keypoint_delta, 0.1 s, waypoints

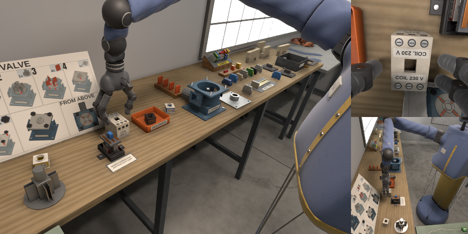R -174 486 747, 0 100 0, -71 0 -70, 72, tips 0 -48 177, 15 47 178, -15 47 178. Base. Camera 1424, 5 54 84, 99 -10 0

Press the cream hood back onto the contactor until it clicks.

R499533499492500494509500508t500506500i500496500m500496500 B500500500
